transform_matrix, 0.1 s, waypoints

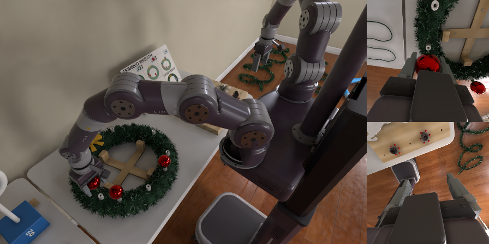R 316 -439 1066, 0 0 -100, 0 -100 0, 94. L 433 514 925, -1 0 -100, 14 -99 0, 56. Base. Camera -81 602 1652, 48 -53 -70, -74 -67 0
right matrix: 1.000 0.000 -0.001 0.316 0.000 -1.000 0.000 -0.439 -0.001 0.000 -1.000 1.066; gripper: 0.094
left matrix: 0.990 0.142 -0.009 0.433 0.142 -0.990 0.000 0.514 -0.009 -0.002 -1.000 0.925; gripper: 0.056
base: 0.000 0.000 0.000

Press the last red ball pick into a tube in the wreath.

right matrix: 1.000 0.000 -0.001 0.316 0.000 -1.000 0.001 -0.440 -0.001 -0.001 -1.000 1.066
left matrix: 0.990 0.138 -0.009 0.431 0.138 -0.990 0.000 0.513 -0.009 -0.001 -1.000 0.899; gripper: 0.046
base: 0.000 0.001 0.001
